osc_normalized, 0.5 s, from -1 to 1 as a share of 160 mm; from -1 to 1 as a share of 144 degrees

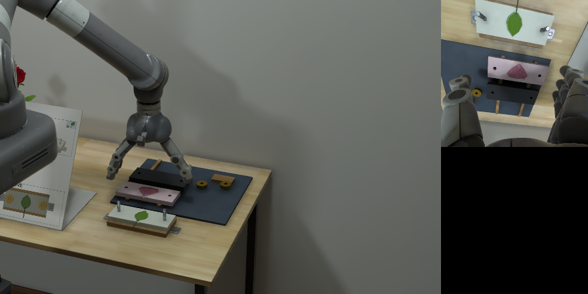R 543 -36 848, -1 0 -100, -30 95 0, 152, tips 0 -99 172, 30 97 174, 0 98 173, -30 99 173. Camera -827 -979 1801, 78 42 -47, 48 -88 2

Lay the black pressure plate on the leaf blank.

[0.181, 0.060, -0.017, -0.001, -0.002, -0.023, -1.00, 0.000, -0.005, 0.001, 0.000, 0.002, 0.004, 0.000, -0.004, 0.006, 0.000, -0.007, 0.005]
